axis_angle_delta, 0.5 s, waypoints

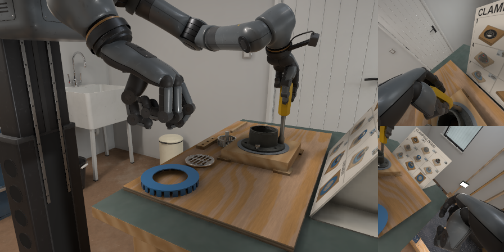R 482 -204 204, 1 0 -100, 99 16 1, 9, tips 17 29 107, 25 64 109, 6 44 75, -13 40 67. L 630 260 194, 2 0 -100, -14 -99 0, 24, tips 17 -26 124, 25 -66 125, 6 -68 125, -13 -40 67. Base. Camera 690 -535 319, -41 87 -27, 91 42 0

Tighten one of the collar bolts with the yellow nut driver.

right position: -0.1 0.1 0.0; gripper: 0.9; thumb: 0.0 0.0 0.0; index: 0.0 0.0 0.0; middle: 0.0 0.0 0.0; ring: 0.0 0.0 0.0
left position: -0.1 -0.3 -0.1; rotation: 0.01 0.00 -1.00 54.2; gripper: 0.4; thumb: 0.3 -3.2 -1.3; index: -0.1 1.6 -0.6; middle: 0.0 1.7 -0.8; ring: 0.0 0.0 -0.4
base: 0.0 0.0 0.0
